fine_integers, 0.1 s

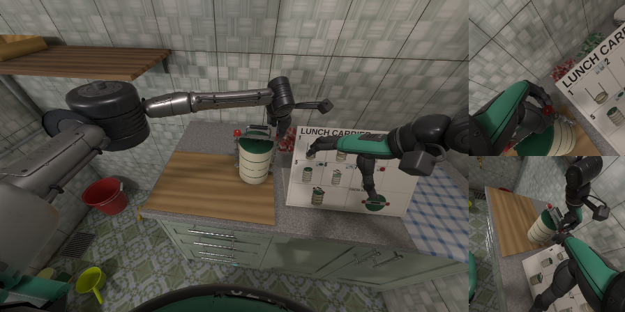R 376 -198 1182, 0 0 -100, 73 68 0, 96, tips 15 -33 109, 21 126 110, 3 127 111, -13 127 108, -30 122 87. L 564 -81 1143, 3 -5 -100, -99 14 -4, 17, tips 16 -31 123, 23 -61 124, 6 -64 125, -10 -42 56, -22 -41 51. Base. Head 8 45. Camera 81 11 1507, 70 10 -71, 14 -99 0
37631,-19823,118217,12533,28777,-19,9600,1498,-3324,10923,2084,12602,11042,346,12674,11141,-1271,12734,10770,-2983,12234,8677,56448,-8059,114290,20451,-23657,922,1651,1621,-3122,12340,2330,-6141,12430,554,-6404,12474,-1031,-4170,5639,-2184,-4126,5091,0,0,0,1422,7843

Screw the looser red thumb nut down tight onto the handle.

37624,-19801,118215,12533,28774,-24,9600,1535,-3269,11007,2078,12660,10967,350,12675,11136,-1266,12733,10774,-2999,12251,8663,56328,-7992,114255,17147,-26061,883,202,1482,-4429,11938,2249,-5622,12271,554,-5580,12170,-1018,-4322,5566,-2144,-4128,5069,0,4,1,1430,7843
